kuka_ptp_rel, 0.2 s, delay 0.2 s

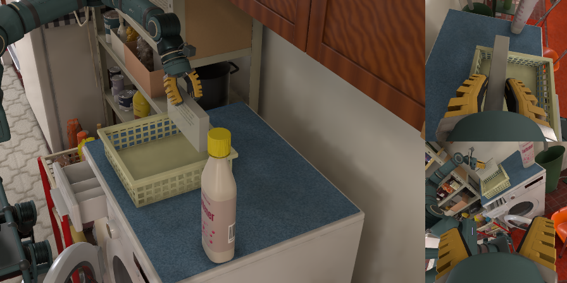R joints -3 20 -6 112 46 67 82, 475 -72 343, -9 86 -50, 92 -12 -38, 87. L joints -66 -63 -84 103 104 -47 -11, 414 617 201, 64 1 -77, 1 -100 0, 29. Torso joints 172. Camera 1566 104 941, -73 37 -57, 45 89 0

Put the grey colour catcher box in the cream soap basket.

L: PTP_REL {A1 -0.68, A2 -1.35, A3 -3.16, A4 0.39, A5 -3.99, A6 2.57, A7 1.24}
L: GRIP(25.8)
